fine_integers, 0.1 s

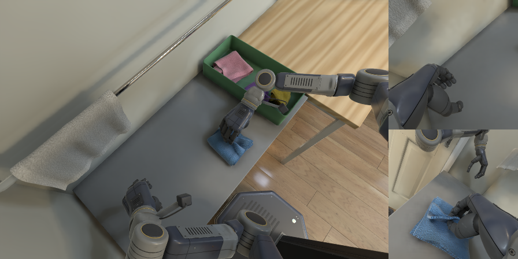R 413 -119 32, -8 37 -93, 2 93 37, 3, tips 17 42 122, 20 61 126, 4 59 125, -13 54 122, -28 55 110. L 462 216 129, -2 -10 -99, -98 18 0, 45, tips 15 -17 124, 21 -77 125, 4 -77 125, -12 -77 122, -28 -80 109. Camera 315 171 775, 28 -28 -92, -74 -67 -3
41269,-11905,3212,-37,-30077,-5754,285,1710,4175,12203,2046,6054,12564,391,5867,12500,-1266,5353,12202,-2752,5531,10956,46195,21593,12904,19644,-23473,950,4499,1499,-1722,12432,2084,-7708,12534,408,-7733,12547,-1237,-7727,12178,-2765,-7980,10915

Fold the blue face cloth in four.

41277,-12087,3145,-40,-30103,-5635,0,1610,4975,11903,2057,4997,12247,456,5499,12372,-1265,5415,12192,-2757,5524,10956,46193,21617,12909,19644,-23471,951,4475,1513,-1692,12435,2097,-7734,12535,404,-7794,12560,-1241,-7750,12174,-2755,-8023,10918
